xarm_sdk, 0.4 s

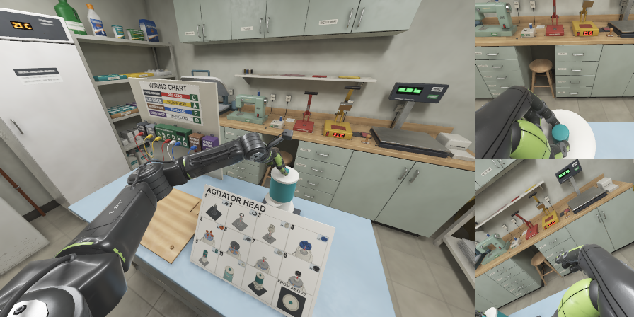R 441 -366 470, 40 83 -38, 90 -44 -4, 96, tips 15 -12 123, 21 106 124, 4 106 125, -13 107 122, -28 104 102. L 632 77 285, 18 -54 -82, -96 -28 -3, 11, tips 17 -28 124, 16 -62 125, 7 -46 62, -10 -44 56, -22 -42 51. Base. Camera 104 35 648, 77 35 -53, 41 -91 0
right.set_servo_cartesian([441.3, -366.4, 470.2, -174.0, -67.4, 58.0])
right.set_gripper_position(850)
right.move_thumb(15.0, -12.0, 123.1)
right.move_index(21.1, 105.6, 124.2)
right.move_middle(4.0, 106.3, 125.3)
right.move_ring(-12.5, 106.7, 121.6)
right.move_little(-28.1, 104.4, 102.2)
left.set_servo_cartesian([631.6, 76.6, 284.8, -178.0, -34.8, -75.2])
left.set_gripper_position(94)
left.move_thumb(17.1, -28.0, 123.6)
left.move_index(15.6, -61.6, 125.0)
left.move_middle(6.6, -45.7, 62.5)
left.move_ring(-10.3, -43.5, 55.6)
left.move_little(-22.2, -42.4, 50.6)
base.move(0.0, 0.0, 0.0)

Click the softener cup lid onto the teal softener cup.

right.set_servo_cartesian([442.3, -366.2, 469.8, -174.1, -67.3, 58.2])
left.set_servo_cartesian([632.1, 76.2, 289.5, -178.0, -34.7, -75.1])
left.set_gripper_position(0)
left.move_thumb(19.1, -56.1, 112.6)
left.move_index(20.6, -32.6, 111.0)
left.move_middle(6.5, -45.7, 62.6)
left.move_ring(-10.5, -43.7, 55.4)
left.move_little(-21.8, -42.4, 50.7)
base.move(-0.1, 0.1, 0.0)
